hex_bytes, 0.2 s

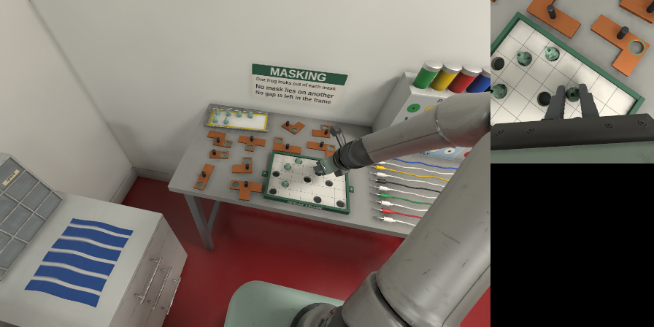R 262 656 496, -22 88 43, 88 0 47, 21. Camera 704, 0 79 61, 100 0 0

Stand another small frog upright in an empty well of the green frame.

7B57FF887800800800DAF
